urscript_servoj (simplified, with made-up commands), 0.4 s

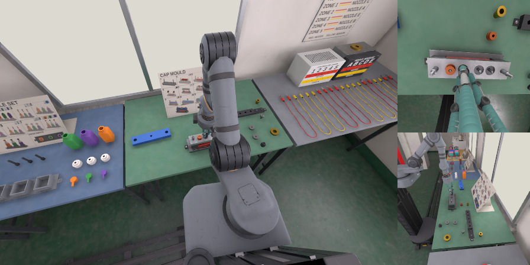R joints -14 11 40 139 5 -9 -52, 500 53 121, 13 0 -99, 81 -58 11, 18. Torso joints 872. Base. Head -8 57. Camera 10 159 893, 54 -7 -84, -13 -99 0
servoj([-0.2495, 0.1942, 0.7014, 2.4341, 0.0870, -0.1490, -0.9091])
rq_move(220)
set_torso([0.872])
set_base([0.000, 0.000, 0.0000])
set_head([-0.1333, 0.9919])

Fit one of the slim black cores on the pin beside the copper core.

servoj([-0.2546, 0.2006, 0.7428, 2.4362, 0.0958, -0.2092, -0.8889])
rq_move(234)
